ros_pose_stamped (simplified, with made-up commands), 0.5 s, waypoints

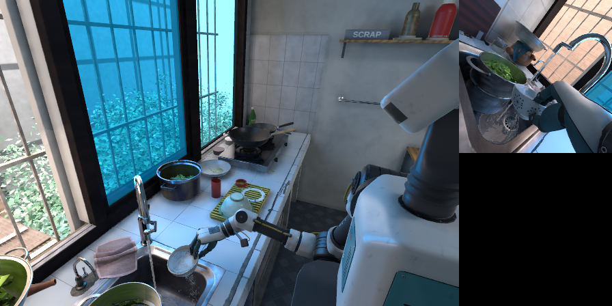R 519 -207 81, 38 31 -87, 68 55 49, 0, tips 13 39 124, 24 52 125, 6 54 126, -10 43 56, -22 42 51. Base. Camera 139 383 819, 36 -84 -41, -92 -40 2
pose: {position: {x: 0.5192, y: -0.2072, z: 0.0805}, orientation: {x: 0.416, y: 0.874, z: 0.227, w: 0.107}}
gripper: {position: 0.0000}
thumb: {thumb_x: 0.0134, thumb_y: 0.0389, thumb_z: 0.1241}
index: {index_x: 0.0240, index_y: 0.0519, index_z: 0.1249}
middle: {middle_x: 0.0058, middle_y: 0.0542, middle_z: 0.1255}
ring: {ring_x: -0.0102, ring_y: 0.0429, ring_z: 0.0560}
little: {little_x: -0.0219, little_y: 0.0418, little_z: 0.0510}
base: {forward: 0.0000, left: 0.0000, turn_left: 0.000}

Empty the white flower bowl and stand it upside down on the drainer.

pose: {position: {x: 0.5190, y: -0.2083, z: 0.0892}, orientation: {x: 0.430, y: 0.897, z: 0.093, w: 0.042}}
thumb: {thumb_x: 0.0170, thumb_y: 0.0569, thumb_z: 0.1172}
index: {index_x: 0.0218, index_y: 0.0449, index_z: 0.1221}
middle: {middle_x: 0.0054, middle_y: 0.0458, middle_z: 0.1212}
ring: {ring_x: -0.0104, ring_y: 0.0432, ring_z: 0.0558}
little: {little_x: -0.0213, little_y: 0.0413, little_z: 0.0518}
